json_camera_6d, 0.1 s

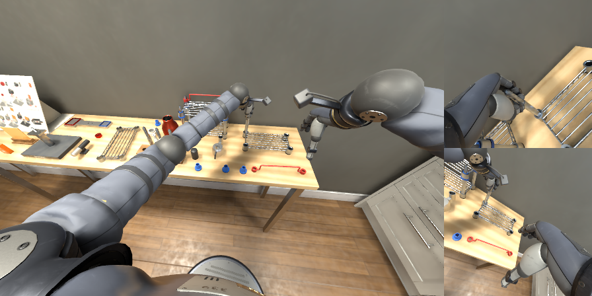R 249 -21 434, 0 68 74, 24 -72 66, 96, tips 15 -12 123, 21 106 124, 4 106 125, -13 107 122, -28 104 102. L 129 -159 741, 9 59 81, -36 77 -52, 1, tips 15 -40 124, 24 -59 125, 6 -53 123, -10 -43 56, -22 -42 51. Camera 575, 0 -68 -73
{"right": {"position": [0.249, -0.021, 0.434], "rotation": [-0.972, -0.174, 0.160, 0.237, -0.715, 0.657], "gripper": 0.096, "thumb": [0.015, -0.012, 0.123], "index": [0.021, 0.106, 0.124], "middle": [0.004, 0.106, 0.125], "ring": [-0.013, 0.107, 0.122], "little": [-0.028, 0.104, 0.102]}, "left": {"position": [0.129, -0.159, 0.741], "rotation": [0.928, 0.247, -0.281, -0.363, 0.772, -0.521], "gripper": 0.001, "thumb": [0.015, -0.040, 0.124], "index": [0.024, -0.059, 0.125], "middle": [0.006, -0.053, 0.123], "ring": [-0.010, -0.043, 0.056], "little": [-0.022, -0.042, 0.051]}}

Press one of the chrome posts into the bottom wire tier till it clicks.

{"right": {"position": [0.250, -0.023, 0.437], "rotation": [-0.971, -0.175, 0.161, 0.237, -0.713, 0.660], "gripper": 0.096, "thumb": [0.015, -0.012, 0.123], "index": [0.021, 0.106, 0.124], "middle": [0.004, 0.106, 0.125], "ring": [-0.013, 0.107, 0.122], "little": [-0.028, 0.104, 0.102]}, "left": {"position": [0.128, -0.146, 0.756], "rotation": [0.929, 0.245, -0.276, -0.361, 0.758, -0.544], "gripper": 0.000, "thumb": [0.017, -0.054, 0.119], "index": [0.022, -0.052, 0.123], "middle": [0.006, -0.049, 0.122], "ring": [-0.010, -0.043, 0.056], "little": [-0.021, -0.042, 0.051]}}
